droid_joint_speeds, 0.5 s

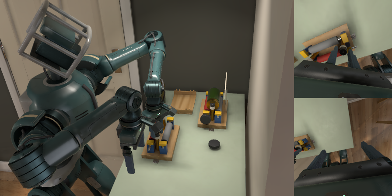R joints 133 51 -108 117 -60 93 -117, 363 -201 270, 0 -1 -100, 0 -100 1, 110. L joints 107 37 -108 124 98 -77 49, 349 112 113, -1 0 -100, -58 -82 0, 32. Torso joints 383. Base. Camera 635 -919 957, -25 81 -53, 97 23 -9

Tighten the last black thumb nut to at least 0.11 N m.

[0.00, 0.00, 0.00, 0.00, 0.00, 0.00, 0.00, 0.00, 0.08, -0.02, -0.09, 0.01, 0.03, 0.07, 2.07, 0.71, 0.000, 0.000, 0.000, 0.000]
